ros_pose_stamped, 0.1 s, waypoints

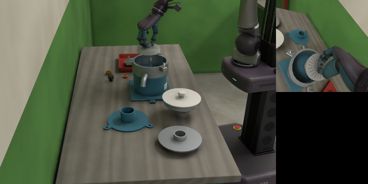R 579 36 226, 0 -1 -100, 95 32 0, 18, tips 15 29 124, 24 61 125, 5 63 125, -10 43 56, -22 42 51. Base. Camera 996 1455 784, -22 -85 -48, -97 25 0
pose: {position: {x: 0.5787, y: 0.0356, z: 0.2256}, orientation: {x: 0.581, y: 0.814, z: -0.002, w: 0.002}}
gripper: {position: 0.0183}
thumb: {thumb_x: 0.0150, thumb_y: 0.0288, thumb_z: 0.1240}
index: {index_x: 0.0242, index_y: 0.0607, index_z: 0.1248}
middle: {middle_x: 0.0052, middle_y: 0.0634, middle_z: 0.1253}
ring: {ring_x: -0.0101, ring_y: 0.0432, ring_z: 0.0558}
little: {little_x: -0.0219, little_y: 0.0419, little_z: 0.0512}
base: {forward: 0.0000, left: 0.0000, turn_left: 0.000}

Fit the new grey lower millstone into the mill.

pose: {position: {x: 0.5758, y: 0.0579, z: 0.2124}, orientation: {x: 0.573, y: 0.819, z: -0.001, w: 0.002}}
gripper: {position: 0.0045}
thumb: {thumb_x: 0.0177, thumb_y: 0.0608, thumb_z: 0.1110}
index: {index_x: 0.0213, index_y: 0.0460, index_z: 0.1189}
middle: {middle_x: 0.0052, middle_y: 0.0479, middle_z: 0.1179}
ring: {ring_x: -0.0101, ring_y: 0.0429, ring_z: 0.0556}
little: {little_x: -0.0213, little_y: 0.0410, little_z: 0.0519}
base: {forward: 0.0003, left: -0.0001, turn_left: 0.000}
